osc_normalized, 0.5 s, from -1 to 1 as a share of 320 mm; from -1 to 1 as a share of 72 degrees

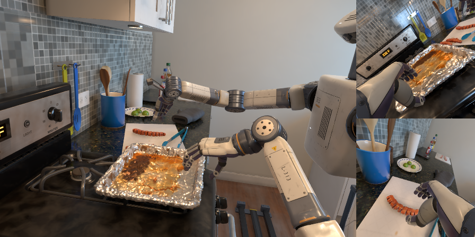R 738 -338 110, 35 -4 -93, 12 -99 9, 62, tips 15 8 124, 21 86 125, 4 85 125, -12 86 122, -28 88 109. L 486 155 115, 30 -12 -94, -94 14 -32, 58, tips 15 -10 124, 21 -83 125, 4 -83 125, -13 -84 122, -28 -85 109. Camera 486 809 457, 12 -95 -29, -99 -14 8

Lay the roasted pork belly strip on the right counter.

[-0.115, 0.019, 0.096, 0.000, 0.000, 0.000, -0.30, 0.000, 0.000, 0.000, 0.000, 0.000, 0.000, 0.000, 0.000, 0.000, 0.000, 0.000, 0.000, 0.000, 0.000, 0.000, -0.035, 0.085, 0.127, 0.010, 0.001, 0.000, -0.20, 0.000, 0.000, 0.000, 0.000, 0.000, 0.000, 0.000, 0.000, 0.000, 0.000, 0.000, 0.000, 0.000, 0.000, 0.000]
